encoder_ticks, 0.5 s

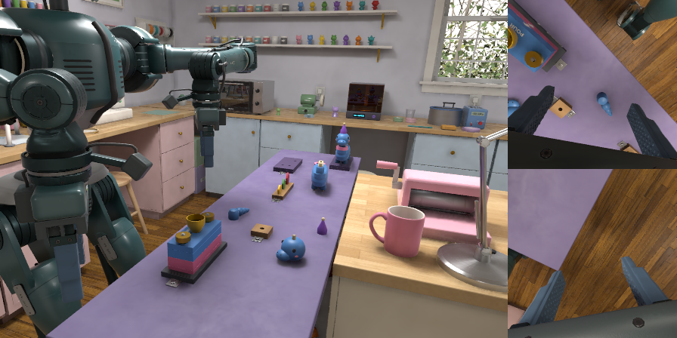R joints 86 77 -93 109 -93 84 -10, 404 -381 959, 1 0 -100, 68 -74 1, 70. L joints 94 32 -96 121 91 -86 -59, 351 80 989, 0 1 -100, -53 85 1, 90. Torso joints 430. Base. Camera 732 -670 1212, -31 90 -29, 94 34 3
3032,2920,991,3293,986,3005,1939,70,3120,2412,957,3421,3086,1074,1371,90,430,0,0,2048

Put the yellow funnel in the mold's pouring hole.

done
